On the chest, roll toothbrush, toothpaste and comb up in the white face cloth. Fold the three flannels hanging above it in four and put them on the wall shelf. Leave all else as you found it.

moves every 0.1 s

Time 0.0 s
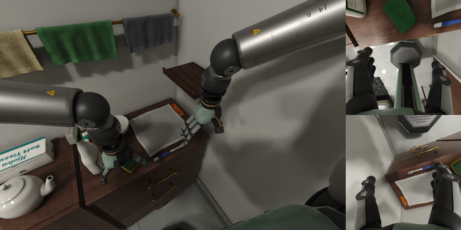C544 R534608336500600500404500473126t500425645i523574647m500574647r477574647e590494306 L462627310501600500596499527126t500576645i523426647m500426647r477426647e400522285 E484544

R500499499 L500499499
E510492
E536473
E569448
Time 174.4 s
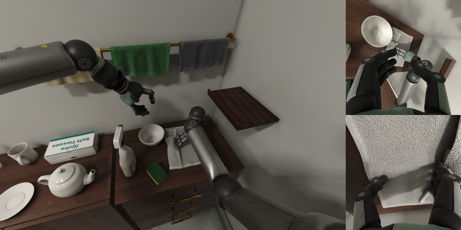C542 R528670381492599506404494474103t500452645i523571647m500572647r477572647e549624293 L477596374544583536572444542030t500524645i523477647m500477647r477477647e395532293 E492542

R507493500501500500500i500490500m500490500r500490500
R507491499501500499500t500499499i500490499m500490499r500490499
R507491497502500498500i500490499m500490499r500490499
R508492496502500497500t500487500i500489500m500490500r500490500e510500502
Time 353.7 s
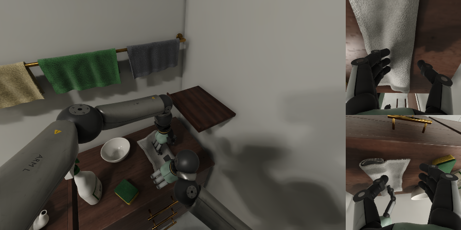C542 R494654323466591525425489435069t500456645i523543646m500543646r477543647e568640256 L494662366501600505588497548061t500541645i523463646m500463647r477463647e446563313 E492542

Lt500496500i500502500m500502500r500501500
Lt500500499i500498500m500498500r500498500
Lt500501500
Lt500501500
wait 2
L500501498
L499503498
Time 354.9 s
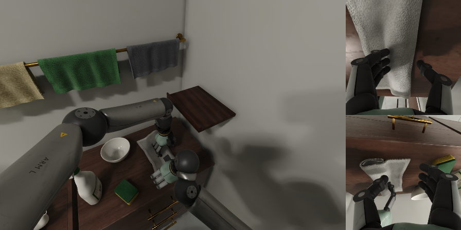C542 R494654322466591525425489435069t500456645i523543646m500543646r477543647e568640256 L494667365500600504588498548060t500540645i523462646m500462647r477462647e448566312 E492542

L499509498
L499508498
L499504499
L499501499
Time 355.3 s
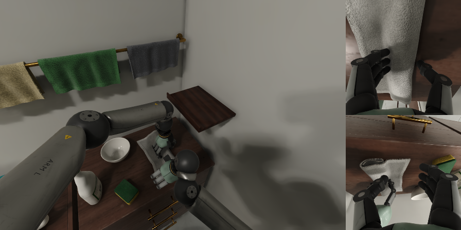C542 R494654323466591525425490435069t500456645i523543646m500543646r477543647e568640256 L494670365499600504588499548060t500540645i523462646m500462647r477462647e450568312 E492542

hold
hold
L500499499
Lt500496500i500503500m500504500r500504500
L499500498499500501500t500493500i500507500m500507500r500507500
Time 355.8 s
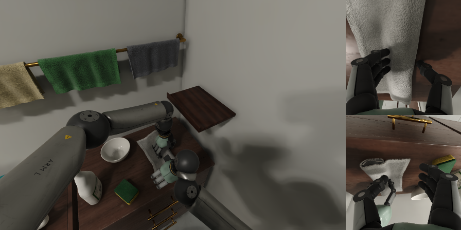C542 R494654323466591525425490435069t500456645i523543646m500543646r477543647e568640256 L494670365499600504588499548060t500540645i523462646m500462647r477462647e450568312 E492542

L498500498t500490500i500510500m500510500r500510500
L498499498t500489500i500512500m500511500r500511500
L498499498499500501500t500488500i500512500m500512500r500512500
L498500498t500488500i500512500m500512500r500513500
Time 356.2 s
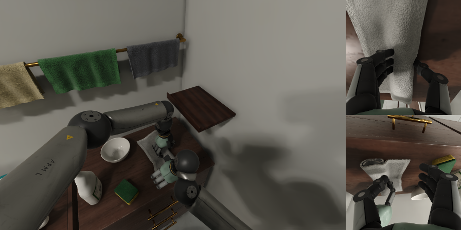C542 R494654323466591525425489435069t500456645i523543646m500543646r477543647e568640256 L493670365498600503588500548042t500531645i523472647m500472647r477472647e451568312 E492542

L498500498t500498499i500506499m500505499r500505499
L497501497499500501500t500493498m500504499r500503499
Lt500489497i500505498m500505498r500504498
Li500504499
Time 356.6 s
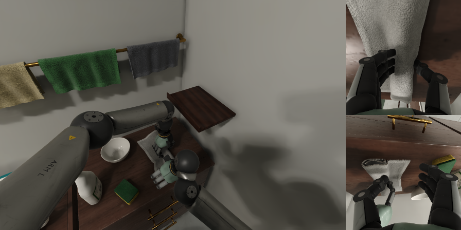C542 R494654323466591525425489435069t500456645i523543646m500543646r477543647e568640256 L492670365497600501588502548037t500531646i523476647m500476647r477477647e452568312 E492542

hold
hold
hold
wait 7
L499498498
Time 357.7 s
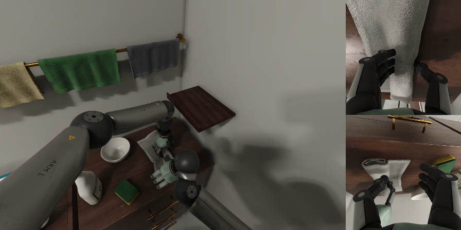C542 R494654323466591525425489435069t500456645i523543646m500543646r477543647e568640256 L492670364497600501588502548037t500531646i523476647m500476647r477477647e452568312 E492542

L499495498501500500500
L500492499501500499500
L500489499502500498500
L501488499502500498500
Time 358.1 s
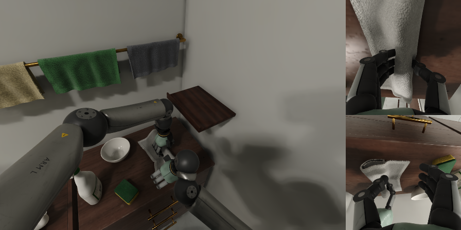C542 R494654322466591525425489435069t500456645i523543646m500543646r477543647e568640256 L492667364498600503588500548028t500524644i523478646m500478646r477478646e449566312 E492542

L501487499502500497500
L502487500502500496500
L502488500502500496500
L502490500502500496500
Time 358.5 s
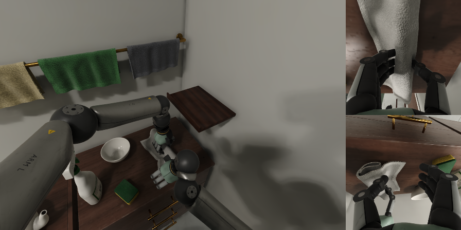C542 R494654323466591525425489435069t500456645i523543646m500543646r477543647e568640256 L494662365504600506587494548028t500524644i523478646m500478646r477478646e443563313 E492542

L502493499501500497500
L501496499501500498500
hold
hold
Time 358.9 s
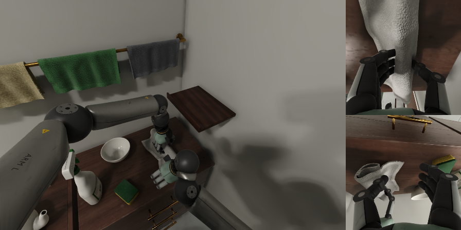C542 R494654322466591525425489435069t500456645i523543646m500543646r477543647e568640256 L494661365506600508587491548028t500524644i523478646m500478646r477478646e440563312 E492542

hold
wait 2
L501495500
L502491500501500499500
L504487501502500498500
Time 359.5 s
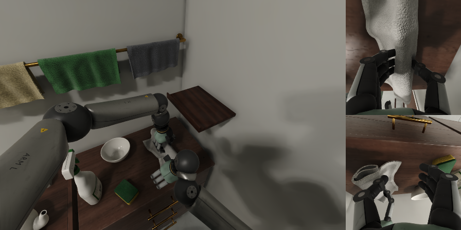C542 R494654322466591525425489435069t500456645i523543646m500543646r477543647e568640256 L495658366507599508587490548028t500524644i523478646m500478646r477478646e439562313 E492542

L505484501502500498500
L506483502503500497500
L507483503503500496500
L509484504503500495500
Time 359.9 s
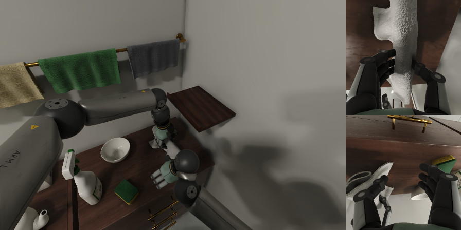C542 R494654322466591525425490435069t500456645i523543646m500543646r477543647e568640256 L498651368512598513587483547028t500524644i523478646m500478646r477478646e437559313 E492542

L511486504504500493500
L511487505504500492500
L512489505504500492500
L513490506505500492500
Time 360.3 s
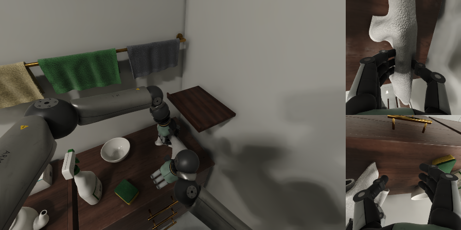C542 R494654322466591525425490435069t500456645i523543646m500543646r477543647e568640256 L504646370523596519584471546028t500524644i523478646m500478646r477478646e432558312 E492542

L513492505505500492500
L513493506505500491500
L513495506505500491500
L514497506504500491500
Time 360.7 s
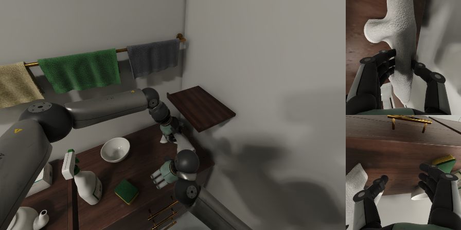C542 R494654322466591525425489435069t500456645i523543646m500543646r477543647e568640256 L509644373533591525580459544027t500523644i523478646m500478646r477478646e428561311 E492542

L515498507504500491500
L516497508505500492500
L516498507505500492500
L516498506505500492500r500503499
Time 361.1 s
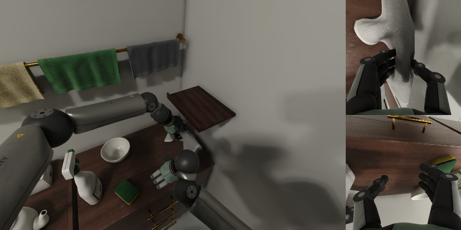C542 R494654322466591525425489435069t500456645i523543646m500543646r477543647e568640256 L517643378546583531573445540027t500523644i523478646m500478646r477478646e427565310 E492542

L514499506504500492500
L511499505504500494500i500502500r500503500
L508498504503500495500
L505498501
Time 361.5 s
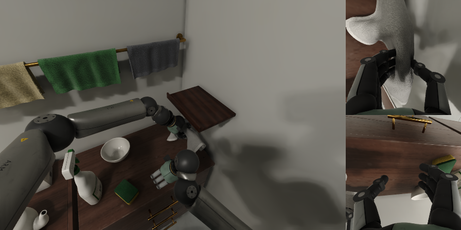C542 R494654322466591525425490435069t500456645i523543646m500543646r477543647e568640256 L522643380552578535568437538027t500523644i523479647m500478646r477479647e426569310 E492542

Li500502499m500503499
hold
Lt500496499
Lm500503500
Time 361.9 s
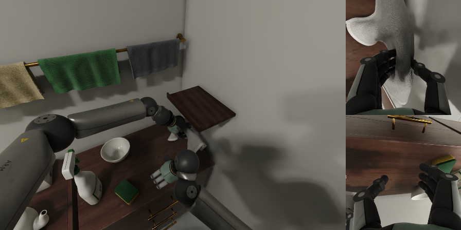C542 R494654322466591525425490435069t500456645i523543646m500543646r477543647e568640256 L522643380553578535568437538026t500523644i523479646m500479646r477479647e426569310 E492542

Li500502500
hold
Lr500503499
Lm500504499
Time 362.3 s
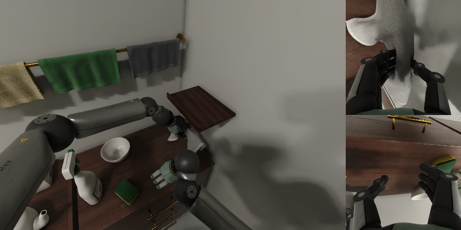C542 R494654322466591525425490435069t500456645i523543646m500543646r477543647e568640256 L522643380553578535568437538025t500522644i523479646m500479647r477479647e426569310 E492542

hold
hold
L500497499501500499500
L502495499503500497500
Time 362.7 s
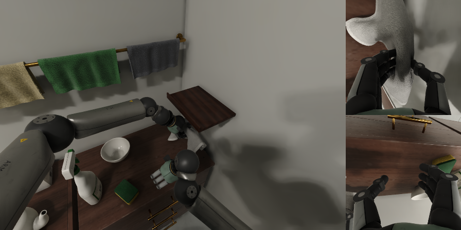C542 R494654322466591525425489435069t500456645i523543646m500543646r477543647e568640256 L522643381553577536567436537025t500522644i523479646m500479647r477479646e426569310 E492542

L503494500504499495500
L504492501505499493500
L506491501506499492500
L508491503506499491500
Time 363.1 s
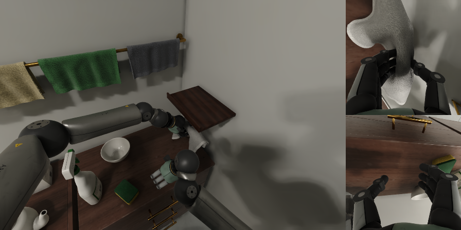C542 R494654322466591525425490435069t500456645i523543646m500543646r477543647e568640256 L524639382560568542560427533025t500522644i523479646m500479647r477480646e422572308 E492542

L509491503506499491500
L509491503505499492500
L510490504505499492500
L512491505505499492500
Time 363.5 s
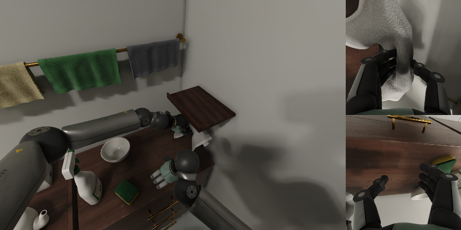C542 R494654322466591525425490435069t500456645i523543646m500543646r477543647e568640256 L528636384566558547551419528024t500522644i523480646m500480647r477480646e420577306 E492542

L513493505505500493500
L514495505504500494500
L513498506503500495500
L513500506502500497500
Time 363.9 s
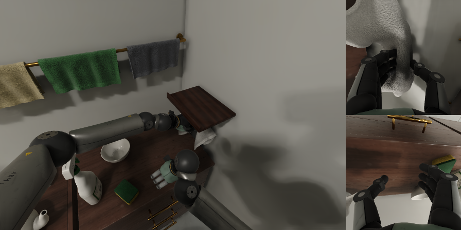C542 R494654323466591525425490435069t500456645i523543646m500543646r477543647e568640256 L534634387571549551543413523024t500522644i523480646m500480647r477480646e423581306 E492542

L510501505
L507500503501500499500i500502499
hold
L500499499
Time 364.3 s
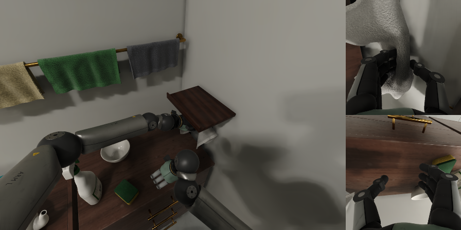C542 R494654322466591525425490435069t500456645i523543646m500543646r477543647e568640256 L537635389572547551541412522023t500521644i523480646m500481646r477480646e427582306 E492542

Li500502500
hold
hold
Lr500503500
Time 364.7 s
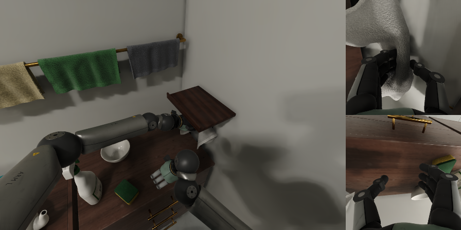C542 R494654323466591525425490435069t500456645i523543646m500543646r477543647e568640256 L537635389572547551541412522023t500521644i523480646m500481646r477480646e427582306 E492542

hold
hold
Lt500497499r500503499
hold
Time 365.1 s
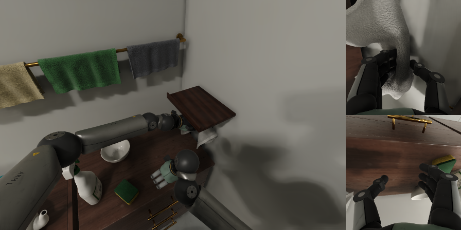C542 R494654322466591525425490435069t500456645i523543646m500543646r477543647e568640256 L537635389572547551541412522023t500521644i523480646m500481646r477481647e427582306 E492542

hold
hold
hold
hold
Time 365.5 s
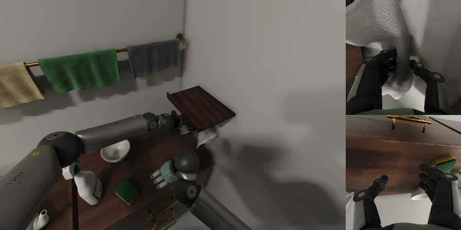C542 R494654322466591525425489435069t500456645i523543646m500543646r477543647e568640256 L537635389572547551541412522023t500521644i523480646m500481646r477481646e427582306 E492542

hold
hold
hold
hold
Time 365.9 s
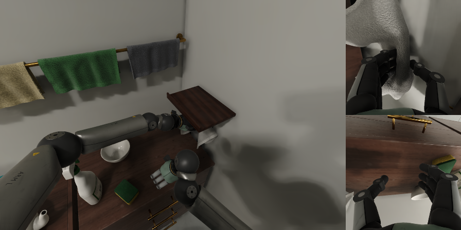C542 R494654322466591525425489435069t500456645i523543646m500543646r477543647e568640256 L537635389572547551541412522023t500521644i523480646m500481646r477481646e427582306 E492542

hold
hold
hold
L500502499
L500506499
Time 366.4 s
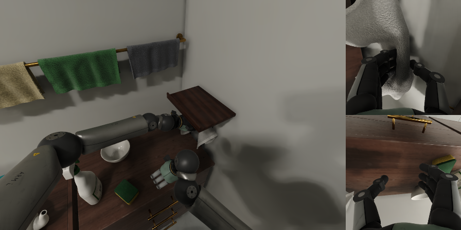C542 R494654323466591525425490435069t500456645i523543646m500543646r477543647e568640256 L537635389572547551541412522023t500521644i523480646m500481646r477481646e427582306 E492542

L499509498
L497511497499500501500
L493511495499500502500
L491509494499500502500
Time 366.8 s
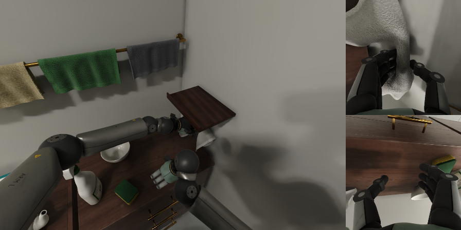C542 R494654322466591525425489435069t500456645i523543646m500543646r477543647e568640256 L535641388571549551543413523023t500521644i523480646m500481646r477481646e427584306 E492542

L489506493499499502500
L487504492499500502500t500497500
L487504492499500502500
L487504492498500503500
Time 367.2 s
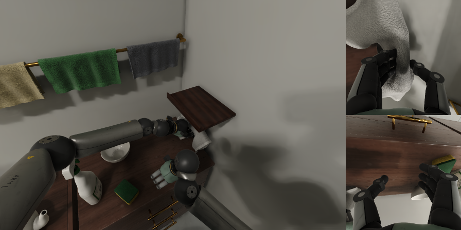C542 R494654323466591525425490435069t500456645i523543646m500543646r477543647e568640256 L531643385570551550545414525022t500521644i523480646m500481646r477481646e422584305 E492542

L488505492498500503500m500503499
L488505493498501503500t500497499i500503499
L488507493498501504500
L490506493498501504500
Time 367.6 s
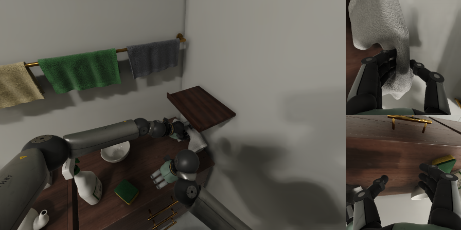C542 R494654323466591525425490435069t500456645i523543646m500543646r477543647e568640256 L525647382567557548551418527022t500521644i523480646m500481646r477481646e419583304 E492542

L492506494498501503500t500497499
L494503497498500502500
L497501498
hold
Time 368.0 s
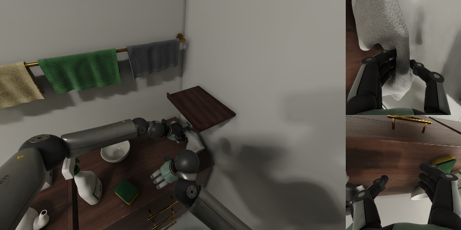C542 R494654323466591525425490435069t500456645i523543646m500543646r477543647e568640256 L523649381565560546553420529021t500520644i523480646m500481646r477481646e418582304 E492542

hold
hold
hold
hold
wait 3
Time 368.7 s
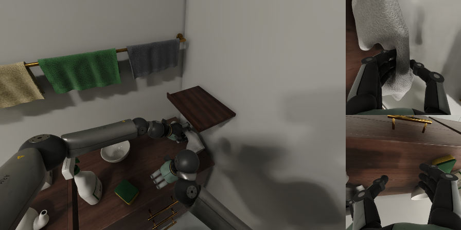C542 R494654323466591525425490435069t500456645i523543646m500543646r477543647e568640256 L523649381565560546553420529021t500520644i523480646m500481646r477481646e418582304 E492542

L499501498500500501500
L497503497499501502500
L496506497498501503500
L494508497497500504500
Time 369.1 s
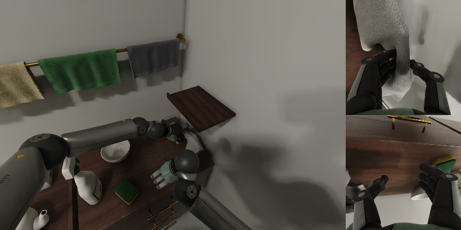C542 R494654323466591525425490435069t500456645i523543646m500543646r477543647e568640256 L522651380564563544556423530021t500520644i523480646m500481646r477481646e418582304 E492542

L493509495497500504500
L493509495497501505500
L493509495497501505500
L493508495496501505500
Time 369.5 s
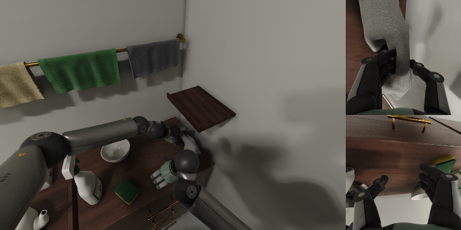C542 R494654323466591525425490435069t500456645i523543646m500543646r477543647e568640256 L518656378560570540561428534021t500520644i523481646m500481646r477481646e419581305 E492542

L492508495496501506500
L492507495496500507500
L493507495496500507500
L492507494496500507500
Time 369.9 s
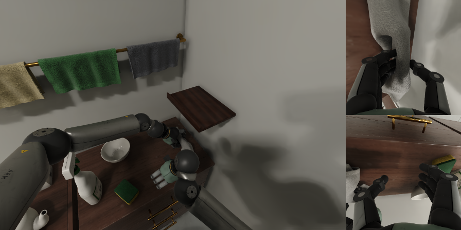C542 R494654323466591525425490435069t500456645i523543646m500543646r477543647e568640256 L515659376553577535568437537020t500520644i523481646m500482646r477481646e421578306 E492542

L491507495495500508500m500502500
L491506495495500509500
L493505495495500509500
L493505496496500509500
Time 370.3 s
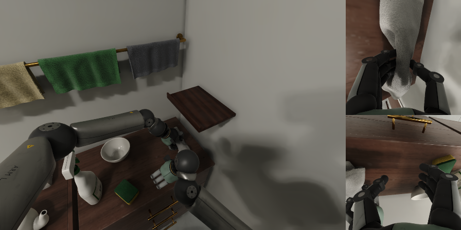C542 R494654323466591525425490435069t500456645i523543646m500543646r477543647e568640256 L511663374542586529575449542020t500520644i523482646m500482646r477481646e425575308 E492542

L496502497497500507500
L497501498498500505500
L498500498r500503500
L498500499499500501500
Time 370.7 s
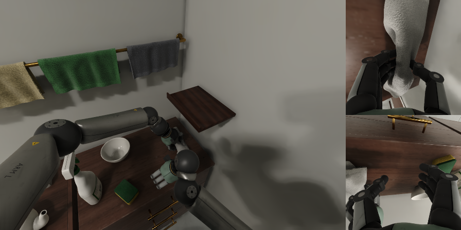C542 R494654323466591525425490435069t500456645i523543646m500543646r477543647e568640256 L510664374537589527578455543020t500520644i523482646m500482646r477482647e429573309 E492542

L499499499
Lt500497500m500502500r500502499
hold
Li500502500r500502499
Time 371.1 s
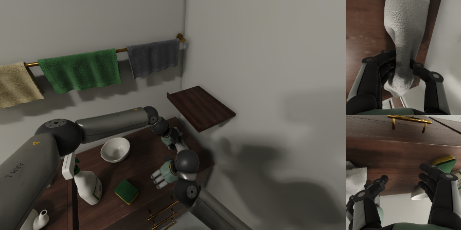C542 R494654323466591525425490435069t500456645i523543646m500543646r477543647e568640256 L510664374537589526578455543019t500519644i523482646m500482647r477482646e429573310 E492542

Lm500503499r500503499
Lt500497499i500503500
L499499498500500501500
L498499498499500503500
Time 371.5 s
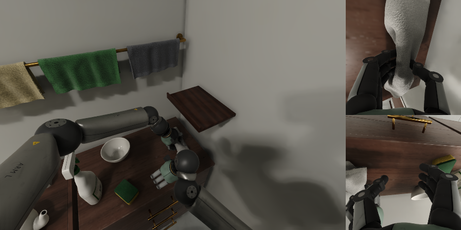C542 R494654322466591525425490435069t500456645i523543646m500543646r477543647e568640256 L509664374536590526579456543018t500519644i523483646m500483646r477482646e430573310 E492542

L497500497497500505500
L495500496496500506500
L493500496496500507500
L493500495496500507500
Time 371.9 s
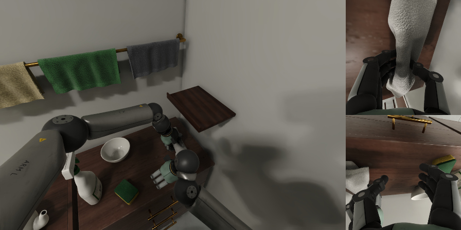C542 R494654322466591525425489435069t500456645i523543646m500543646r477543647e568640256 L507664372527594521583466545018t500519644i523483647m500483646r477483646e434571311 E492542

L492500495496500508500
L493501495496500508500
L493501496496500507500
L493501496496500506500
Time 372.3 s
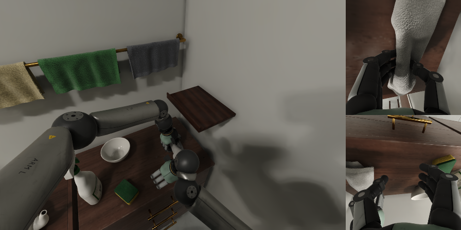C542 R494654323466591525425490435069t500456645i523543646m500543646r477543647e568640256 L504665371517597515586478547018t500519644i523483647m500483646r477483646e441568312 E492542

L494500497497500505500
L496500497497500503500
hold
L499499498500500501500
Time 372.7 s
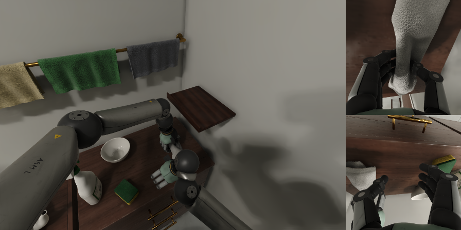C542 R494654323466591525425490435069t500456645i523543646m500543646r477543647e568640256 L503666370514598511586482547018t500518644i523483647m500483646r477483646e444568312 E492542

hold
L499499499
hold
hold
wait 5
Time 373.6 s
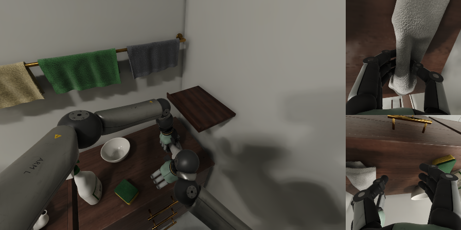C542 R494654323466591525425489435069t500456645i523543646m500543646r477543647e568640256 L502666370513598512586483547018t500518644i523483647m500483646r477483646e444568312 E492542

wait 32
L501500499500500499500t500500501i500499500m500500499r500499500
L502500500501500498500t500510502i500490501m500490501r500490501
L502499500501500498500t500520501i500480500m500480500r500480500
L502499500501500498500t500521500i500480500m500480500r500480500
